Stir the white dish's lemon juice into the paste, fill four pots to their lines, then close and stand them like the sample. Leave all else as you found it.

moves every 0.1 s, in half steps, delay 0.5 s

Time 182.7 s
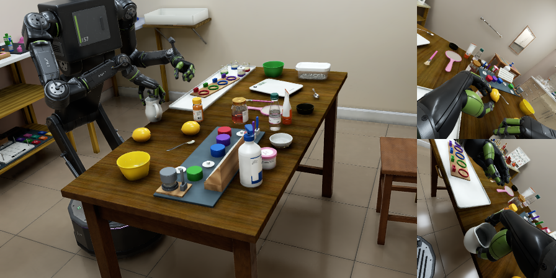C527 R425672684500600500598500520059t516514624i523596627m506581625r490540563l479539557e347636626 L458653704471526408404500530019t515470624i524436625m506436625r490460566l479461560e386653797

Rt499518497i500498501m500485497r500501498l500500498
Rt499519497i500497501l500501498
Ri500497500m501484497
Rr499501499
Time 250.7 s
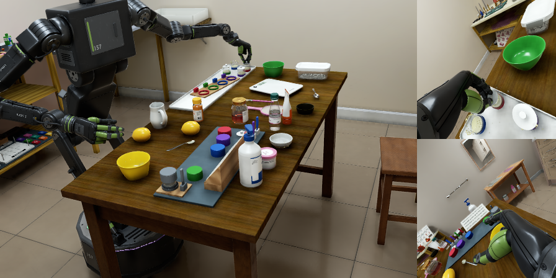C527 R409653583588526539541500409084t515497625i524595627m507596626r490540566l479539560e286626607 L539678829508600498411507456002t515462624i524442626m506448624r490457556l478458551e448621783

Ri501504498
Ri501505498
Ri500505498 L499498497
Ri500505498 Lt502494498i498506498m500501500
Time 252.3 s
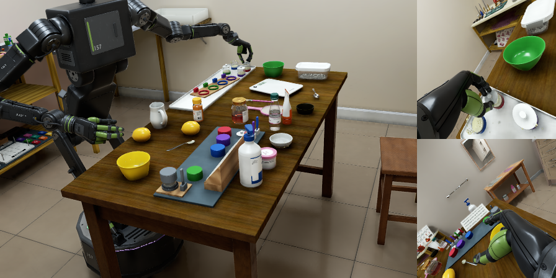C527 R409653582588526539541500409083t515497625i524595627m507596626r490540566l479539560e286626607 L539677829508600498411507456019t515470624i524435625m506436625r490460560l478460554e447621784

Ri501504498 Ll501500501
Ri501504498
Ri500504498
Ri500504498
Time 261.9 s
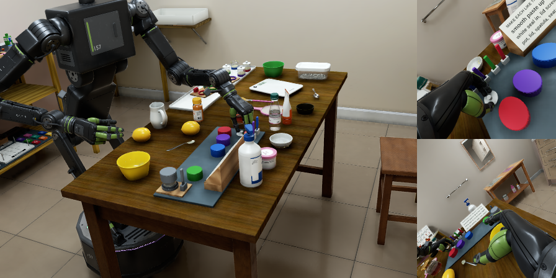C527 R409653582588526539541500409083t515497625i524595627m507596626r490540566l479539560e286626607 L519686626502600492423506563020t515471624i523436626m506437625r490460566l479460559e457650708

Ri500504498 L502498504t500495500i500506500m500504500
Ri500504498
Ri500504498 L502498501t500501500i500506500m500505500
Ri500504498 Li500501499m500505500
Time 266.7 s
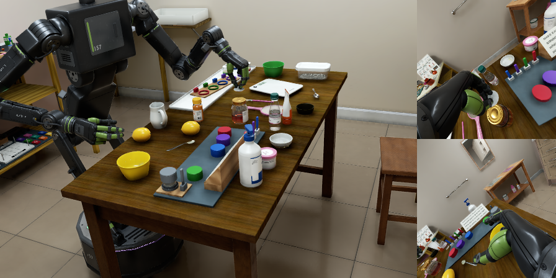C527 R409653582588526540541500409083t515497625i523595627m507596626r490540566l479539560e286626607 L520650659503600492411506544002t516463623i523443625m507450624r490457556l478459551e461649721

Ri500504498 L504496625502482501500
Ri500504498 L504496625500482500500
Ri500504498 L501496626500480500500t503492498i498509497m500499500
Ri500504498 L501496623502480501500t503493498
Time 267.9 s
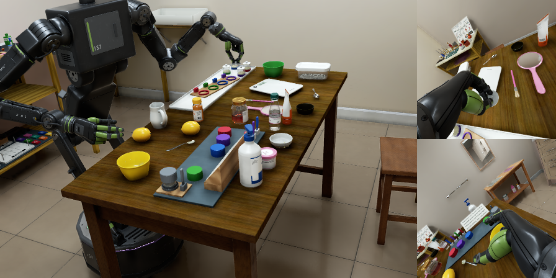C527 R409653582588526539541500409083t515497625i524595627m507596626r490540566l479539560e286626607 L521649740506600493400506503001t516463624i524443626m506451624r490457556l478459551e438649760

Ri501504498 L503504622503476499500t503490497
Ri501504498 L502512621503476499500
Ri501504498 L502520617503474499500
Ri500504498 L503530615500472500500
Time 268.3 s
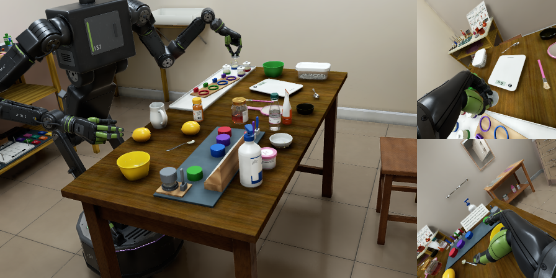C527 R409653582588526539541500409084t515497625i523595627m507596626r490540566l479539560e286626607 L522648767507600495401506486001t516462623i524443626m506451625r490457556l478459551e434646765

Ri500504498 L505536616500472500500
Ri500504498 L504538618503472499500
Ri500505498 L502540617504472500500
Ri500505498 L501540609503474499500
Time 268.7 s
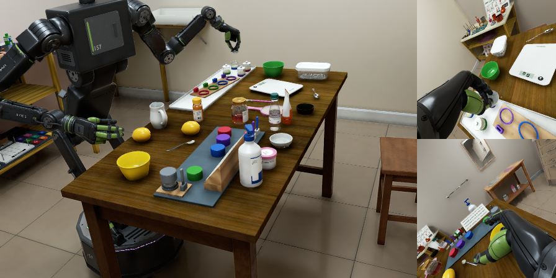C527 R409653582588526539541500409083t515497625i524595627m507596626r490540566l479539560e286626607 L522650794507600497405506469001t516463624i524443626m506451625r490457556l478459551e434643770

Ri501505498 L504542601503474499500
Ri501504498 L504544585503478499500
Ri501504498 L502544561503484499500
Ri500504498 L501540535502490501500
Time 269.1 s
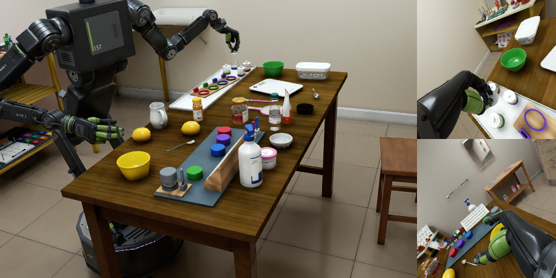C527 R409653582588526539541500409083t515497625i524595627m507596626r490540566l479539560e286626607 L523658820508600497414506450001t516462624i524443626m506451625r490457556l478459551e437639773

Ri500504498 L502530513
Ri500504498 L502518501t503492497i498510496m500499500
Ri500504498 L501508498503500499500t503494498i498509497m500498501
Ri500504498
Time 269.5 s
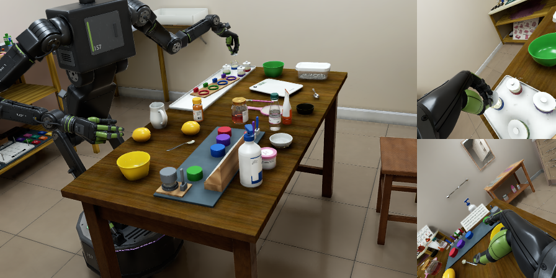C527 R409653583588526539541500409084t515497625i524595627m507596626r490540566l479539560e286626607 L523668840508600499423506436001t516462624i524443626m506451625r490457556l478459551e443633777

Ri501504498
Ri501504498 L500498496
Ri501505498
Ri500505498
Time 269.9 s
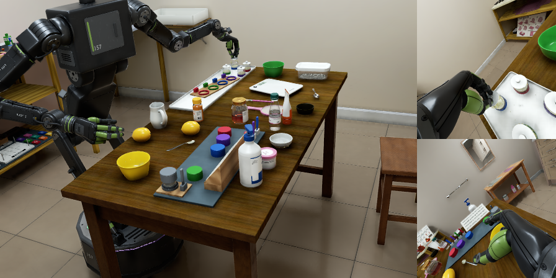C527 R409653582588526539541500409083t515497625i523595627m507596626r490540566l479539560e286626607 L523674844508600499425505434001t516463624i524443626m506450625r490457556l478459551e445631777

Ri500505498
Ri500504498
Ri500504498 L501496494
Ri500504498
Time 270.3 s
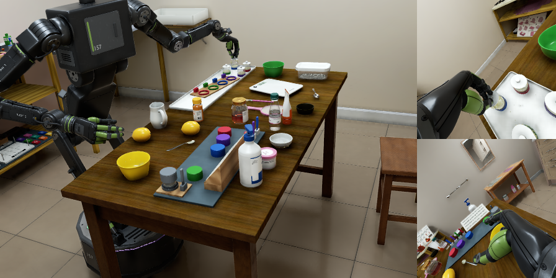C527 R409653582588526539541500409083t515497625i524595627m507596626r490540566l479539560e286626607 L523674844508600500425506434002t516463624i524443626m506450625r490457556l478459551e445631777

Ri501504498
Ri501504498
Ri501504498
Ri500504498
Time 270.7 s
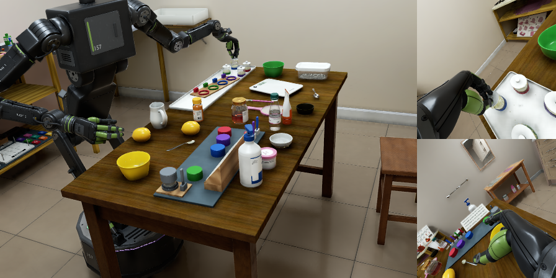C527 R409653582588526539541500409084t515497625i523595627m507596626r490540566l479539560e286626607 L523674844508600500425506434002t516463624i524443626m506450625r490457556l478459551e445631777

Ri500504498 Le494496506
Ri500504498 Le484490516
Ri500505498 Le478486522
Ri500505498 Le481484521
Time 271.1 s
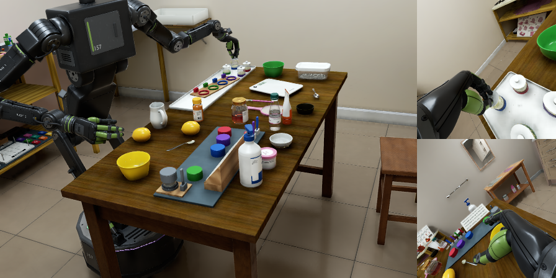C527 R409653582588526539541500409083t515497625i524595627m507596626r490540566l479539560e286626607 L523674843508600500425506434002t516463624i524443626m506450625r490457556l478459551e445632777

Ri501505498 L499498497
Ri501504498 L499498497
Ri501504498
Ri500504498
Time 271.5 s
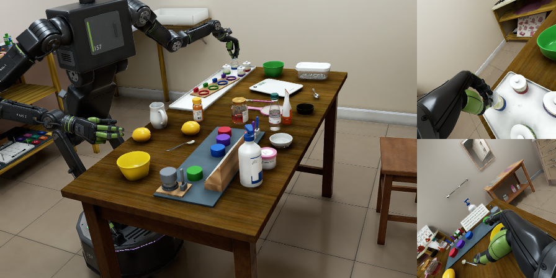C527 R409653582588526539541500409083t515497625i523595627m507596626r490540566l479539560e286626607 L523674843508600500425506434002t516463624i524443626m506450625r490457556l478459551e443631779

Ri500504498
Ri500504498
Ri500504498
Ri500504498
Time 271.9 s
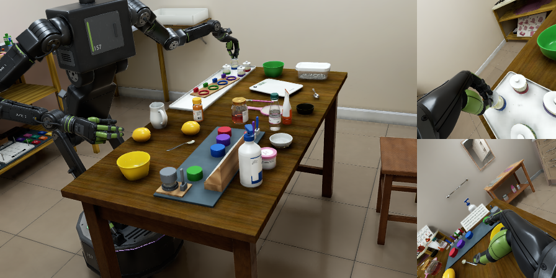C527 R409653583588526539541500409084t515497625i524595627m507596626r490540566l479539560e286626607 L523674843508600500425506434002t516463624i524443626m506450625r490457556l478459551e441629781

Ri501504498
Ri501504498
Ri501505498
Ri500505498
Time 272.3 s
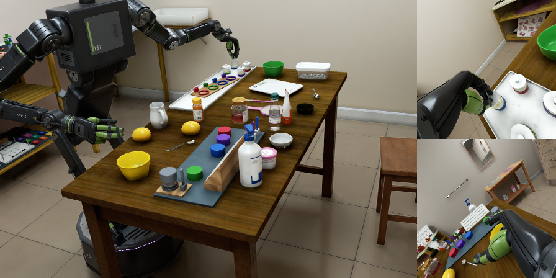C527 R409653582588526539541500409083t515497625i523595627m507596626r490540566l479539560e286626607 L523674843508600500425506434002t516463624i524443626m506450625r490457556l478459551e441629781

Ri500505498
Ri500504498 L499500497
Ri500504498 L499506497
Ri500504498 L499508497
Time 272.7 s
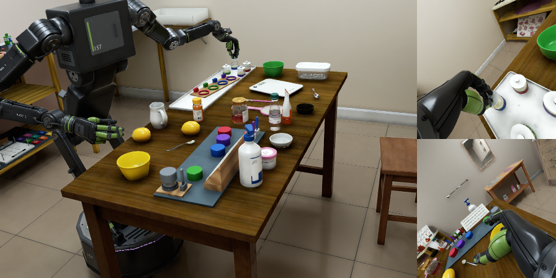C527 R409653582588526539541500409083t515497625i524595627m507596626r490540566l479539560e286626607 L523674843508600500425506434002t516463624i524443626m506450625r490457556l478459551e441629781

Ri501504498 L499508497
Ri501504498 L500508500
Ri501504498 L502508501
Ri500504498 L502508501
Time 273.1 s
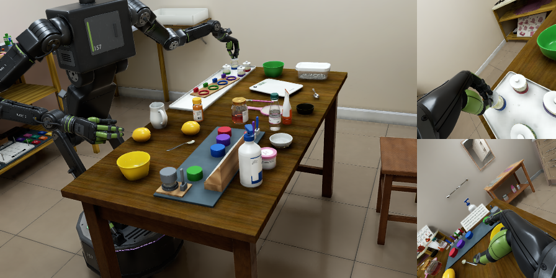C527 R409653582588526539541500409084t515497625i523595627m507596626r490540566l479539560e286626607 L523674843508600500425506434002t516463624i524443626m506450625r490457556l478459551e441629781

Ri500504498 L500508500
Ri500504498 L499510497
Ri500505498 L501512498t503491498m500501500
Ri500505498 L499514497t503490497
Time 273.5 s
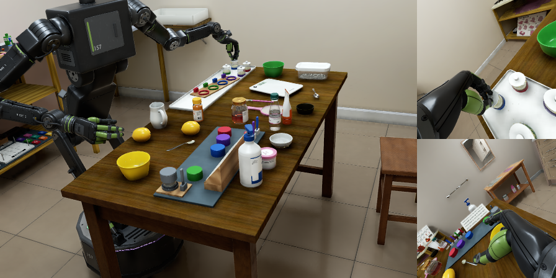C527 R409653582588526539541500409083t515497625i524595627m507596626r490540566l479539560e286626607 L523677844508600500425506434002t516463624i524443626m506450625r490457556l478459551e441629781

Ri501505498 L501500498t503488496i498509496m500501499
Ri501504498
Ri501504498 Li498510496
Ri500504498
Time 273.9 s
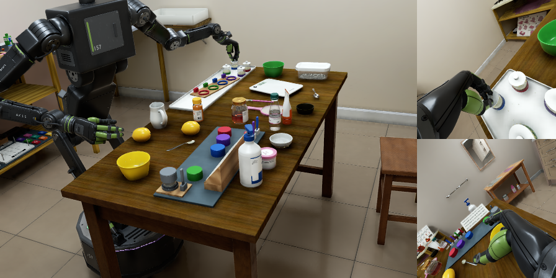C527 R409653582588526539541500409083t515497625i523595627m507596626r490540566l479539560e286626607 L523678844509600500425507434002t516464624i524444626m506450625r490457556l478459551e442629780

Ri500504498
Ri500504498
Ri500504498
Ri500504498
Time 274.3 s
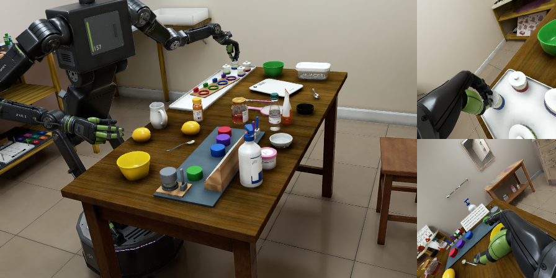C527 R409653582588526539541500409084t515497625i524595627m507596626r490540566l479539560e286626607 L523678844508600500425506434001t516463624i524444625m506450624r490457556l478459551e442629781

Ri501504498
Ri501505498
Ri501505498
Ri500505498
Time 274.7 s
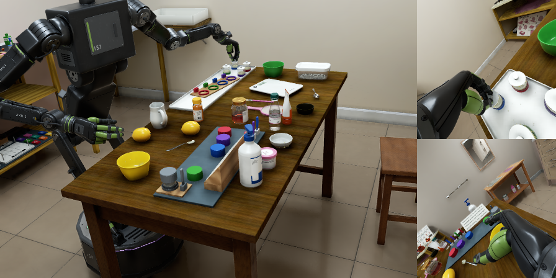C527 R409653582588526539541500409083t515497625i523595627m507596626r490540566l479539560e286626607 L523678844508600500425506434001t516463624i524444625m506450624r490457556l478459551e442629781

Ri500504498
Ri500504498
Ri500504498
Ri501504498 Lm500500501
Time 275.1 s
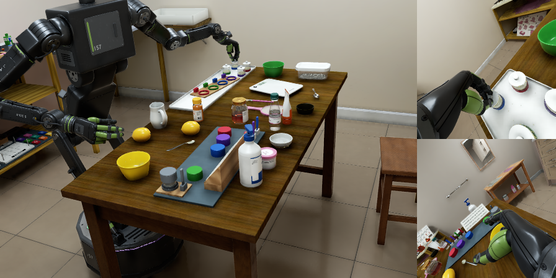C527 R409653582588526539541500409083t515497625i524595627m507596626r490540566l479539560e286626607 L523678844508600500425506434001t516463624i524444625m506450624r490457556l478459551e442629781

Ri501504498
Ri501504498
Ri500504498
Ri500504498
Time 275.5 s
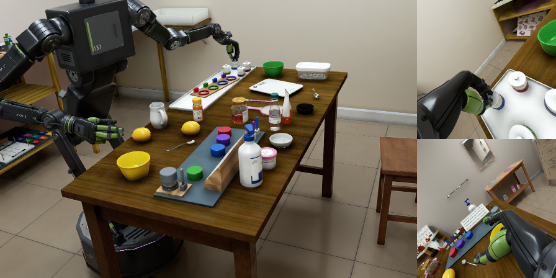C527 R409653582588526539541500409084t515497625i523595627m507596626r490540566l479539560e286626607 L523678844508600500425506434001t516463624i524444625m506450624r490457556l478459551e442629781

Ri500504498 L499498497t503492497i498508497
Ri500505498 L499496497t501497499i499503499
Ri500505498 L498494499t500501500i500499500m500499500
Ri500505498 Lt500503500i500497500m500497500
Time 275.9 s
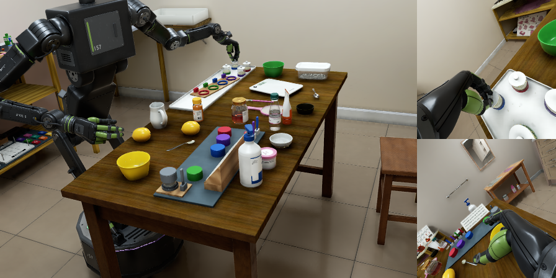C527 R409653582588526539541500409083t515497625i524595627m507596626r490540566l479539560e286626607 L523678844508600500425506434001t516463624i524444625m506450625r490457556l478459551e442629781

Ri501504498 Lt500505500i500495500m500494500
Ri501504498 Lt500508501i500493500m500485500r500502504l500501501
Ri501504498 Lt500504501i500496500r500501503l501502505
Ri500504498 Lm500493500r500502507l500501504
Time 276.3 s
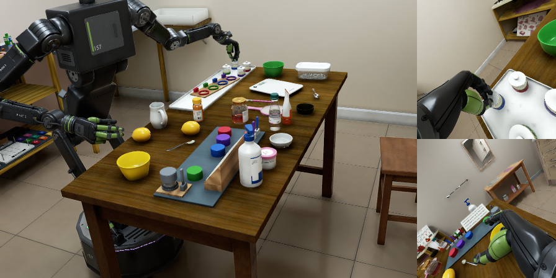C527 R409653583588526539541500409083t515497625i523595627m507596626r490540566l479539560e286626607 L523678844508600500425506434002t515464624i524443626m506450625r490457556l478459551e442629781

Ri500504498 Lr500501504l500501503
Ri500504498 Lr500500504l500500502
Ri500504498 Lr500500502
Ri501504498 L502492497t500509500i500491500m500491500r500500502l501500502
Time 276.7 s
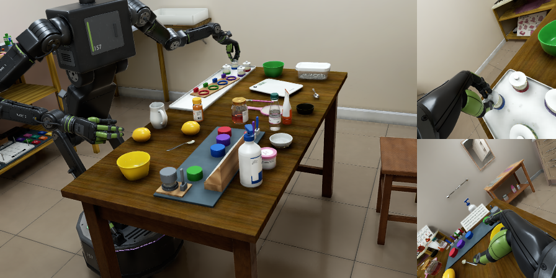C527 R409653582588526539541500409084t515497625i524595627m507596626r490540566l479539560e286626607 L523678844508600500425506434017t515470624i524436626m506439625r490458558l478459552e442629781

Ri501504498 L500482496t500521500i500479500m500479500r500500502
Ri501505498 L498470487500502500500t500521500i500479500m500479500r500500502l500500502
Ri500505498 L496462470500508500500r500501501l500500502
Ri500505498 L494460446500516500500
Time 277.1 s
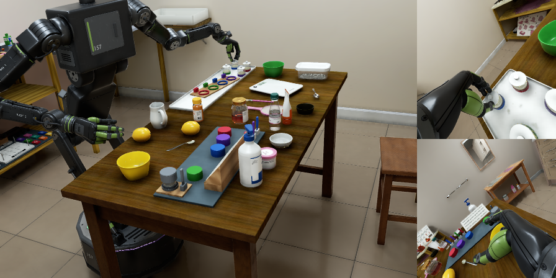C527 R409653582588526539541500409083t515497625i523595627m507596626r490540566l479539560e286626607 L523678844508600500425506434020t515471625i524436626m506436625r490459563l478460556e442629781

Ri500504498 L492462419502526501500
Ri500504498 L488466396501532503500
Ri500504498 L488470382499538502500
Ri501504498 L488472373499540502500
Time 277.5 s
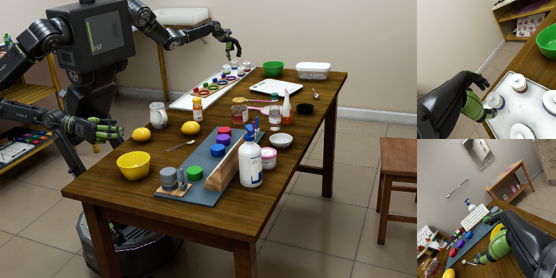C527 R409653583588526539541500409083t515497625i524595627m507596626r490540566l479539560e286626607 L523674842508600500424506435060t515490625i524415626m506415625r490459566l478461559e441629781

Ri501504498 L487474370499542502500
Ri501504498 L487474370498542503500
Ri500504498 L486474372498540503500
Ri500504498 L487476370499540502500
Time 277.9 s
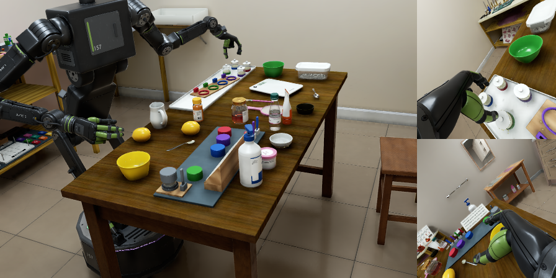C527 R409653582588526539541500409084t515497625i523595627m507596626r490540566l479539560e286626607 L521666824507600500413506451065t515493625i524413626m506413625r490460566l479461560e432634780

Ri500504498 L486482369499540502500
Ri500505498 L486486369499538502500
Ri500505498 L486492369499538502500
Ri501505498 L487496367499536502500
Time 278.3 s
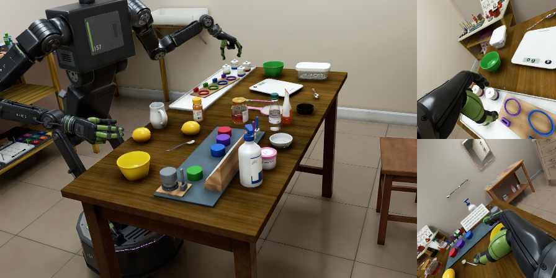C527 R409653582588526539541500409083t515497625i524595627m507596626r490540566l479539560e286626607 L518660797506600498402505479066t515493625i524413626m506413625r490460566l479461560e423639777

Ri501504498 L488498368499536502500
Ri501504498 L488498368499536502500
Ri500504498 L487498370499534502500
Ri500504498 L487498370499534502500
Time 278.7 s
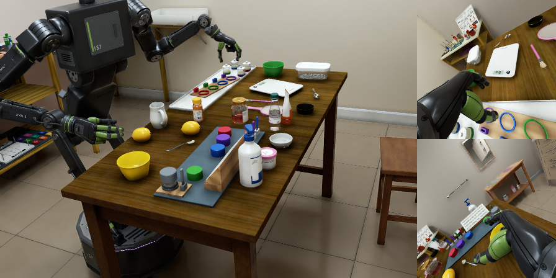C527 R409653582588526539541500409083t515497625i523595627m507596626r490540566l479539560e286626607 L514657770504600498400504507066t515493625i524413626m506413625r490460566l479461560e420641775

Ri500504498 L486498369500534500500
Ri500504498 L486498369500534500500
Ri500504498 L487498370500532500500
Ri501504498 L487498370499530502500
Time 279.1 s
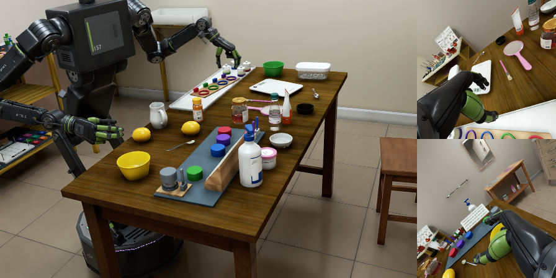C527 R409653582588526539541500409084t515497625i524595627m507596626r490540566l479539560e286626607 L511657742502600497406503533066t515493625i524413626m506413625r490460566l479461560e423642774

Ri501504498 L487498370499528502500
Ri501505498 L487498370500528500500
Ri500505498 L487498370500528500500
Ri500505498 L486498369500528500500e563512419
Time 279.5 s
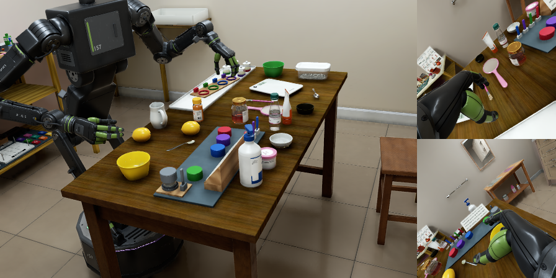C527 R409653582588526539541500409083t515497625i523595627m507596626r490540566l479539560e286626607 L508657714501600498417502556066t515493625i524413626m506413625r490460566l479461560e433643771

Ri500504498 L486498372498528499500e552514406
Ri500504498 L485500371498528499500
Ri500504498 L486504372500526500500
Ri501504498 L485510371500526500500
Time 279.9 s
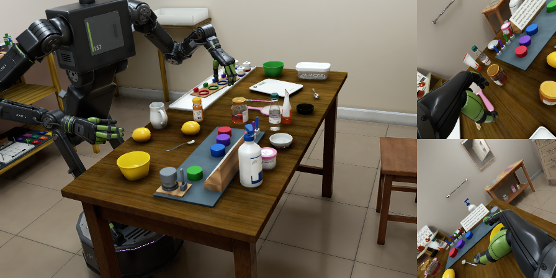C527 R409653582588526539541500409083t515497625i524595627m507596626r490540566l479539560e286626607 L505657686500600499431501572066t515493625i524413626m506413625r490460566l479461560e449643762

Ri501504498 L485516374498526499500
Ri501504498 L485520374498524499500
Ri500504498 L485522374498524499500
Ri500504498 L484522375500524500500
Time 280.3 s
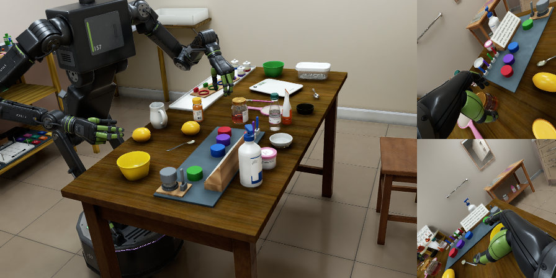C527 R409653582588526539541500409083t515497625i523595627m507596626r490540566l479539560e286626607 L502657659500600499447501585066t515493625i524413626m506413625r490460566l479461560e461645743

Ri500504498 L485522374500524500500
Ri500505498 L486524376498522499500
Ri500505498 L487528386497522501500e503460411
Ri501505498 L487530402497518501500e501460422
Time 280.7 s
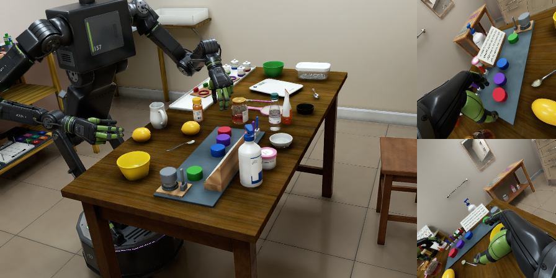C527 R409653582588526539541500409083t515497625i524595627m507596626r490540566l479539560e286626607 L499661631500600500464500593066t515493625i524413626m506413625r490460566l479461560e467645721

Ri501504498 L493534429498512499500
Ri501504498 L494538455498508499500
Ri500504498 L498532480
Ri500504498 L500522496
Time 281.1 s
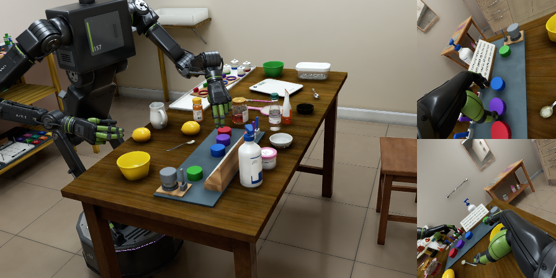C527 R409653582588526539541500409083t515497625i523595627m507596626r490540566l479539560e286626607 L495666604500600501481499598066t515493625i524413626m506413625r490460566l479461560e467640698

Ri500504498 L502512501
Ri500504498
Ri500504498
Ri501504498
